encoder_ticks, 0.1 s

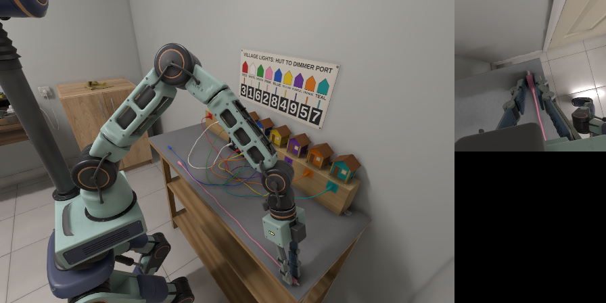R joints 18 40 -37 102 17 30 28, 380 -452 24, 1 -35 -94, -100 -5 1, 21. Torso joints 281. Base. Camera 51 -600 598, 49 69 -53, 82 -57 2
2250,2499,1627,3213,2244,2385,2367,21,281,0,0,2048

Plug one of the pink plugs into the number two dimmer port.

2250,2500,1629,3216,2245,2380,2366,0,280,0,0,2048
